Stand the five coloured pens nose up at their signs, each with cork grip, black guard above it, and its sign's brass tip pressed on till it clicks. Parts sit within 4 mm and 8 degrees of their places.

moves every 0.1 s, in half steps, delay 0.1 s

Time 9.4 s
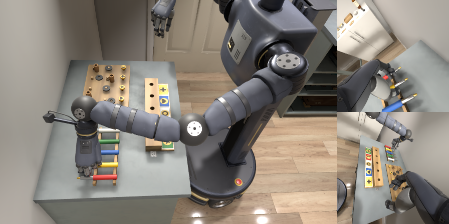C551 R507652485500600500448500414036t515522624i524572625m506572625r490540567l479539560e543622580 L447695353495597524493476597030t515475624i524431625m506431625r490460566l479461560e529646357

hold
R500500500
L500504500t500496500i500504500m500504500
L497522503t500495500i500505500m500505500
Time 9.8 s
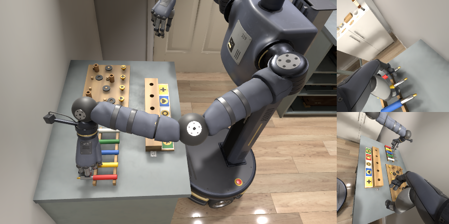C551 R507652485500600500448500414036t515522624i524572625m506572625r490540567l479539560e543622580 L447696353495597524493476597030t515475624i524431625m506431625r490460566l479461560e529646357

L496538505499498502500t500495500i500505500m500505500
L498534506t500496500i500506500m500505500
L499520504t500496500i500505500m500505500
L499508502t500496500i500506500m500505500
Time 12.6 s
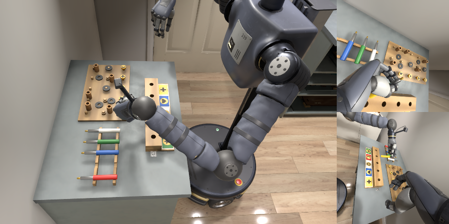C551 R507652485500600500448500414036t515522624i524572625m506572625r490540567l479539560e543622580 L477677414509538592576438518007t515465624i523444625m506443625r490457556l478458551e559674344

L549474601542526542500
L549474601541522544500
L550476599538520545500
L545482593536518544500
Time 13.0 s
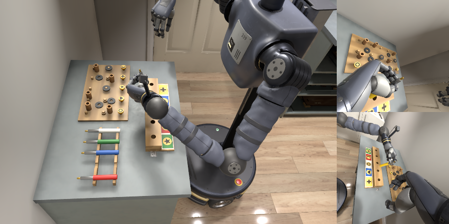C551 R507652485500600500448500414036t515522624i524572625m506572625r490540567l479539560e543622580 L488670437519513597593466486007t515465624i523444625m506443625r490457556l478458551e569687354

L539490582532514540500
L528512556521508528500
L514528529513504516500
L506522511
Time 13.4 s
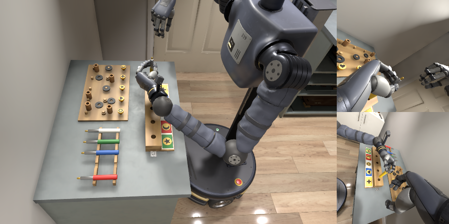C551 R507652485500600500448500414036t515522624i524572625m506572625r490540567l479539560e543622580 L496670452526499596596494474007t515465624i523444625m506443625r490457556l478458551e576696369

hold
hold
hold
L498508499504500500500
L498514499509500499500
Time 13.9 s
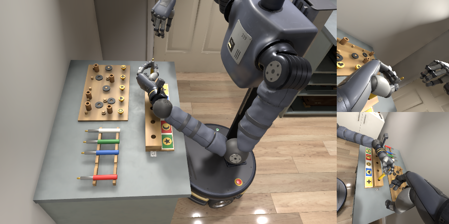C551 R507652485500600500448500414036t515522624i524572625m506572625r490540567l479539560e543622580 L496672453527498596596496473007t515465624i523444625m506443625r490457556l478458551e578697371

L498512499506500500500
L500506500
L500506500
L500508500
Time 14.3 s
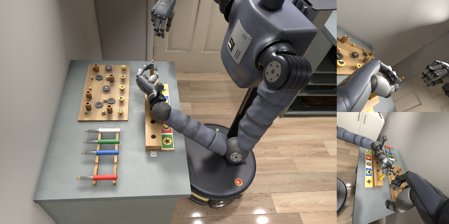C551 R507652485500600500448500414036t515522624i524572625m506572625r490540567l479539560e543622580 L496674453527494596596498473007t515465624i523444625m506443625r490457556l478458551e579698373

L501508498
L501508498
L500506500
hold
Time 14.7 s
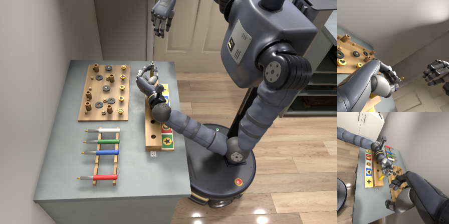C551 R507652485500600500448500414036t515522624i524572625m506572625r490540567l479539560e543622580 L496676453527494596596498473007t515465624i523444625m506443625r490457556l478458551e580699374

hold
hold
L500524500t502490497i499505498m500504498
L500544500t499500500i500501500m500501500
L502536501t500502500i500499500m500499500
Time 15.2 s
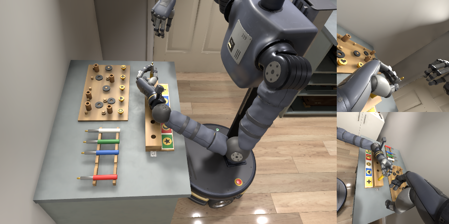C551 R507652485500600500448500414036t515522624i524572625m506572625r490540567l479539560e543622580 L496678453527494596596498473007t515465624i523444625m506443625r490457556l478458551e580699374

L500516500t500502500i500497500m500497500
Lt500503500i500496500m500496500
Lt500507500i500491500m500492500r500501502l500501501
Lt500507500i500490500m500491500r500503503l501503503
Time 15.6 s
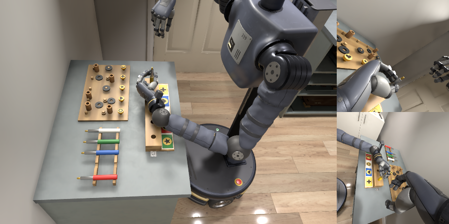C551 R507652485500600500448500414036t515522624i524572625m506572625r490540567l479539560e543622580 L496683453527494596596498473013t515468624i523441625m506440625r490457556l478458551e581700376

L500500496r500502506l500502504
L495498474r500501504l501501506
L485494451497500497500l500501505
L473492432488496482500m500499500r500500502
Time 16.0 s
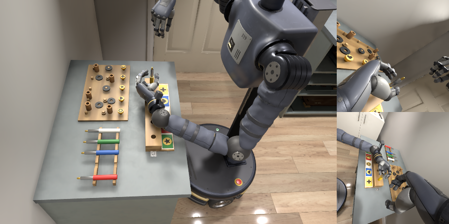C551 R507652485500600500448500414036t515522624i524572625m506572625r490540567l479539560e543622580 L495683451527494596596498473029t515475624i523431625m506431625r490460561l478460555e581699375

L465490420476490469500r500500502l500500502
L460490416467486459500r500500502l501500502
L456490414462484453500r500500502
L452490413459480452500r500500502
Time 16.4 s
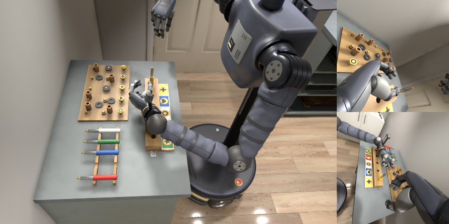C551 R507652485500600500448500414036t515522624i524572625m506572625r490540567l479539560e543622580 L488682434520506598595473482030t515475624i523431625m506431625r490460563l478461559e576692358

L452488413458476454500r500500502
L452488413459474456500
L452488413458472458500
L452488413458470460500
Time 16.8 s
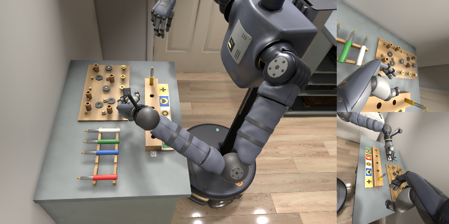C551 R507652485500600500448500414036t515522624i524572625m506572625r490540567l479539560e543622580 L477680414510531595580441511030t515475624i523431625m506431625r490460566l479461560e564676343

L452490413456468464500
L452490415455466466500
L452488419455464467500
L451490421453462471500
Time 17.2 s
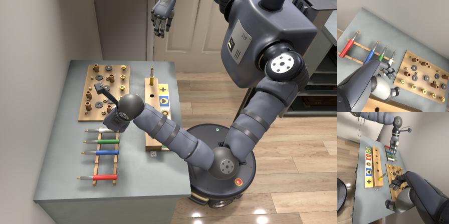C551 R507652485500600500448500414036t515522624i524572625m506572625r490540567l479539560e543622580 L466679394501559581553431550030t515475624i523431625m506430625r490460566l479461560e550661340

L453492422452462475500
L452492424450462479500
L453494428452462481500
L458504437455464483500
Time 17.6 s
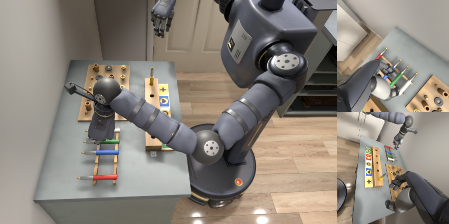C551 R507652485500600500448500414036t515522624i524572625m506572625r490540567l479539560e543622580 L455678375494584554520448583030t515475624i523431625m506430625r490460566l479461560e537647345

L463518451460468487500
L472552478472480494500
L481582504484490496500
L492586514
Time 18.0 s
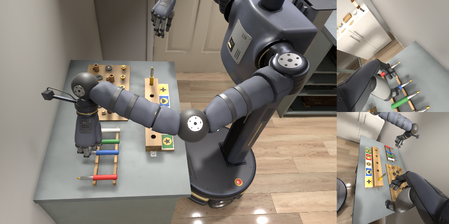C551 R507652485500600500448500414036t515522624i524572625m506572625r490540567l479539560e543622580 L447682362494596527494473596030t515475624i523431625m506430625r490460566l479461560e527640356

L496566516
L498538510
hold
hold
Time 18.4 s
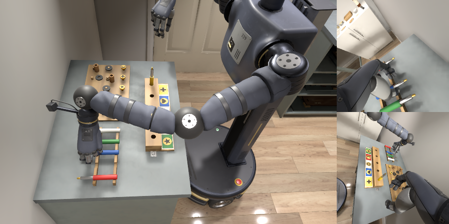C551 R507652485500600500448500414036t515522624i524572625m506572625r490540567l479539560e543622580 L446696365495597524492476597030t515475624i523431625m506430625r490460566l479461560e526646362

L502500501
hold
L500504500t500496500i500504500m500504500
L500520504t500495500i500505500
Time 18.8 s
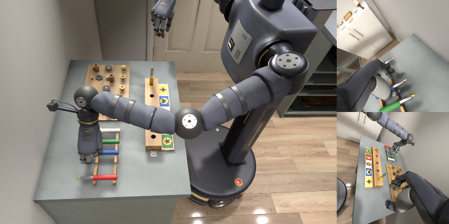C551 R507652485500600500448500414036t515522624i524572625m506572625r490540567l479539560e543622580 L446697365494597524493476597030t515475624i523431625m506430625r490460566l479461560e526646362

L503536510498502499500t500495500i500505500m500505500
L501532509t500496500i500505500m500505500
L500520504t500496500i500505500m500505500
L499508502t500496500i500506500m500505500
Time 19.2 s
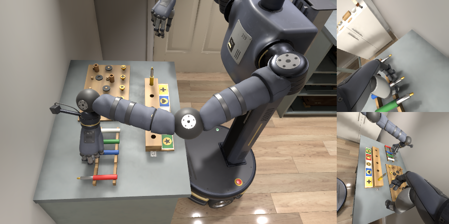C551 R507652485500600500448500414036t515522624i524572625m506572625r490540567l479539560e543622580 L446702366495597523493476597019t515470624i523437626m506436625r490460566l479461560e526648363

Lt500496500i500506500m500505500
Lt500496500i500506500m500505500
Lt501500500i500501500m500505500
Lt501496499i499503499m500502499
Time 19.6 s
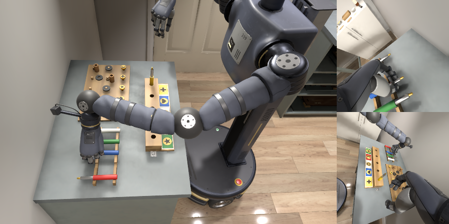C551 R507652485500600500448500414036t515522624i524572625m506572625r490540567l479539560e543622580 L446703366495597523493476597009t515466625i524442626m506442626r490460566l479461560e526649364

Lt501488496i499507497m500504497r500500498l500500498
Lt502480493i498510496m500507496r500500497
Lt502480493i498510496m500508496l501500497
Lt502480493i498510496m499508496r500500497
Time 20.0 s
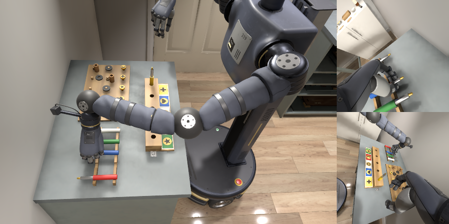C551 R507652485500600500448500414036t515522624i524572625m506572625r490540567l479539560e543622580 L446703367495597523493476597007t515465624i524444626m506443625r490460564l479461558e526649364

L500496500r500500497l501499497
L502476501502500501500r500500497e501486486
L506454507506504502500r500500497l500500498
L520448521517514505500m500509496r500500497l500500498
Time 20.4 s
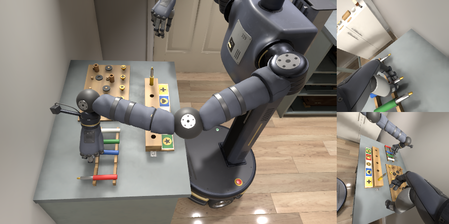C551 R507652485500600500448500414036t515522624i524572625m506572625r490540567l479539560e543622580 L446701367495597524494476597006t515464624i524444625m506443625r490460561l479460555e526647363

L533456536531526508500
L544466547541534512500r499499498l500499498
L549472556547538516500
L551474561548540519500
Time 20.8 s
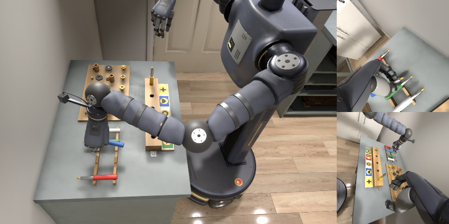C551 R507652485500600500448500414036t515522624i524572625m506572625r490540567l479539560e543622580 L452691375495590544512457589006t515464624i524444625m507443625r490460558l479460553e534650351

L553476563548540521500r500499499l500499499
L552476565549540523500
L553474568547538527500e565542470
L553474568546536531500t503481493r500498499l500499499
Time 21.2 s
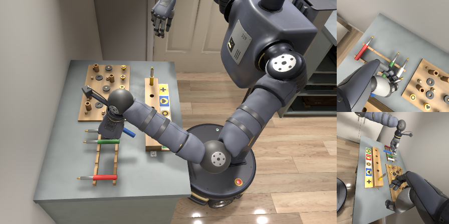C551 R507652485500600500448500414036t515522624i524572625m506572625r490540567l479539560e543622580 L464685390500568574544434561006t514464624i524444625m507442625r490459556l478459552e547660341

L553476568547536533500
L552476570546534537500
L552476570545530539500
L552476572544528541500
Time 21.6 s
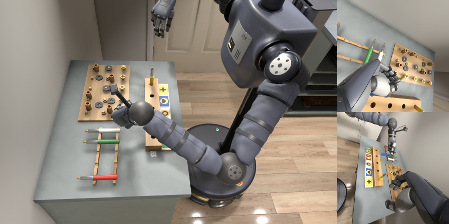C551 R507652485500600500448500414036t515522624i524572625m506572625r490540567l479539560e543622580 L476678406508540591573435522006t514464624i524444625m507443625r490457556l478458551e561670339

L552476572541526544500
L552476572540522546500
L550478569540520546500
L546482563536518544500
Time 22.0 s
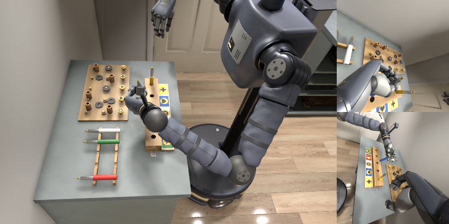C551 R507652485500600500448500414036t515522624i524572625m506572625r490540567l479539560e543622580 L488672422518515597592462488006t514464624i524444625m507443625r490457556l478458551e573683345

L538490556532514538500
L528512539524508527500
L515528521513504516500t504481493
L507522509
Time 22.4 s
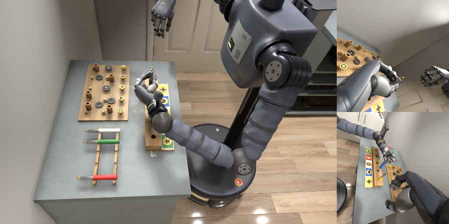C551 R507652485500600500448500414036t515522624i524572625m506572625r490540567l479539560e543622580 L496670434527497596596493473006t514464624i524444625m507443625r490457556l478458551e581694359

hold
hold
L500500500500500500500
hold
hold
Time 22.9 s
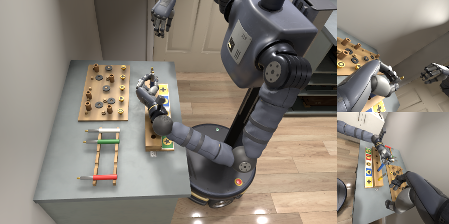C551 R507652485500600500448500414036t515522624i524572625m506572625r490540567l479539560e543622580 L497673435527496596596497473006t515465624i524444625m507443625r490457556l478458551e582695362

L501502498498500499500
L501504498497500497500
L500504500
L500504500
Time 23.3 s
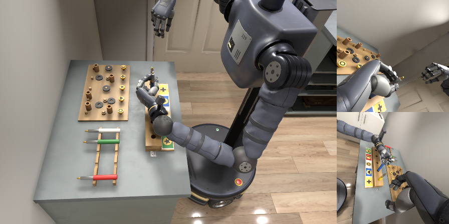C551 R507652485500600500448500414036t515522624i524572625m506572625r490540567l479539560e543622580 L497673435527497596596495473006t515465624i524444625m507443625r490457556l478458551e582695361

L500506500
L500508500
L502510501
L502510501
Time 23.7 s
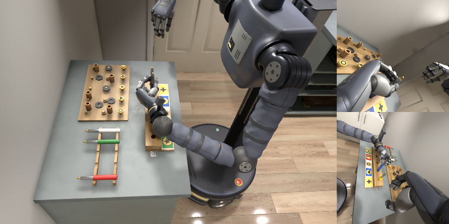C551 R507652485500600500448500414036t515522624i524572625m506572625r490540567l479539560e543622580 L497675435527497596596495473006t515465624i524444625m507443625r490457556l478458551e582695361

L500506500
hold
hold
L500524500t503485495i498507498m499507497
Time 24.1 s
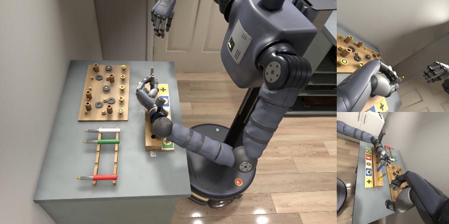C551 R507652485500600500448500414036t515522624i524572625m506572625r490540567l479539560e543622580 L497676435527497596596495473006t515465624i524444625m507443625r490457556l478458551e583695362

L500544500t501495498i499502499m500502499
L500534500t500501500i500499500m500499500
L500516500t500502500i500498500m500498500
Lt500503500i500497500m500497500
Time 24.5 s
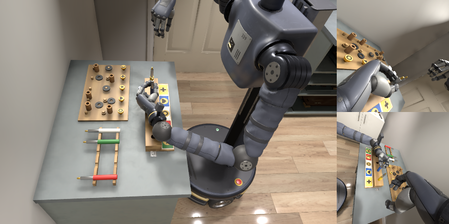C551 R507652485500600500448500414036t515522624i524572625m506572625r490540567l479539560e543622580 L497683435527497596596495473009t515466624i524443626m507442625r490457556l478458551e584697364

Lt500504500i500496500m500496500
Lt500509500i500489500m500490500r500502504l500502503
L500498496t500507500l500501504
L492496476r500502507l500501504
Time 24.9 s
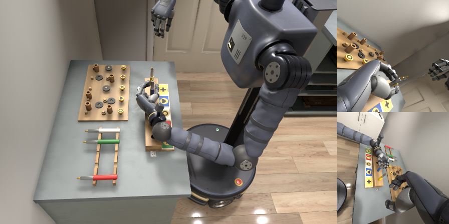C551 R507652485500600500448500414036t515522624i524572625m506572625r490540567l479539560e543622580 L497683435527497596596495473024t515473624i524435626m507434625r490458558l478459552e584697364

L485494456497500497500r500500504
L475496449489496485500r500500502l501502504
L466500450478492474500r500500502
L459502456470488462500l501501503
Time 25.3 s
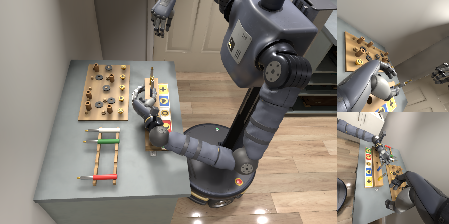C551 R507652485500600500448500414036t515522624i524572625m506572625r490540567l479539560e543622580 L493682426525501597596486475030t515475624i524431626m507431625r490459562l478461557e582694359

L453504460462484455500r500500502
L451504460460478454500r500500502l500500501
L449502459460476454500
L449502459457474455500r500501501
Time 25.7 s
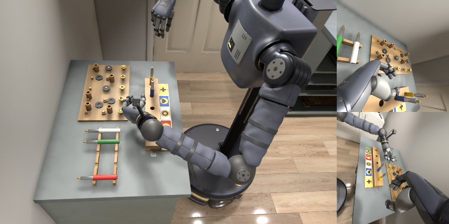C551 R507652485500600500448500414036t515522624i524572625m506572625r490540567l479539560e543622580 L482684417516522596587451497030t515476624i524431626m507431625r490459565l479461559e573682345

L448504458457470457500
L447504460458468460500
L448504463457468462500
L448504463455466466500
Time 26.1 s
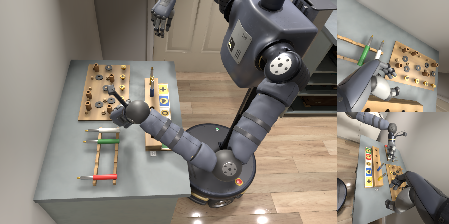C551 R507652485500600500448500414036t515522624i524572625m506572625r490540567l479539560e543622580 L470686407506548587564431534030t515476624i524431626m507431625r490460566l478461559e557670341

L448504463454464469500
L449504465453462473500
L448504467453460477500
L448504467452460479500
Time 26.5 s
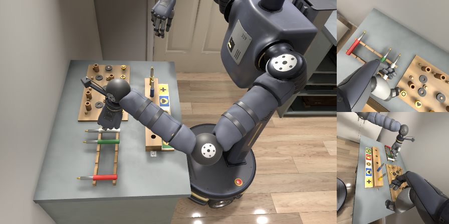C551 R507652485500600500448500414036t515522624i524572625m506572625r490540567l479539560e543622580 L458688398498575566533439572030t515476624i524431626m507430625r490460566l478461559e540658348

L450506468452462481500
L454512474455464484500
L460520480459468488500
L473532492471478493500
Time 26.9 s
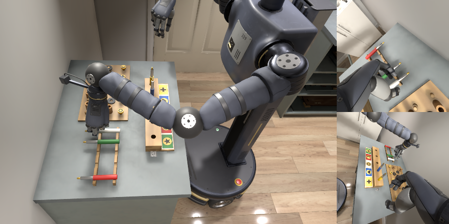C551 R507652485500600500448500414036t515522624i524572625m506572625r490540567l479539560e543622580 L447690390494594535502466594030t515476624i524430626m507430625r490460566l478461559e526647363

L484540502484488496500
L494528504494494498500
L499510502
hold
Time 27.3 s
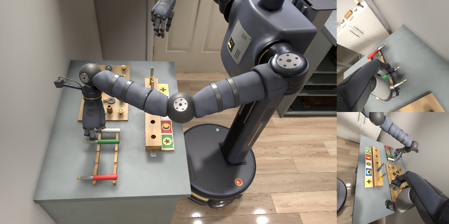C551 R507652485500600500448500414036t515522624i524572625m506572625r490540567l479539560e543622580 L444696389495597523492476597030t515476624i524430626m507430625r490460566l478461559e521645375

hold
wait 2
L499520504t500495500i500506500m500505500
L499538508
L498534510i500506500m500505500
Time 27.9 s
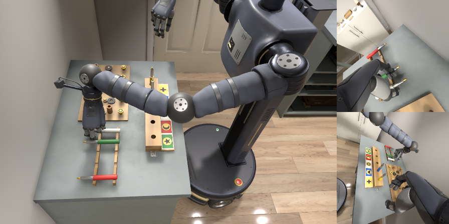C551 R507652485500600500448500414036t515522624i524572625m506572625r490540567l479539560e543622580 L444698389495597524493476597028t515475624i524432626m507432625r490460566l478461559e521645376

L497520507t500496500i500506500m500505500
L501508503t500496500i500506500m500505500
Lt500496500i500506500m500505500
Lt500496500i500507499m500505500
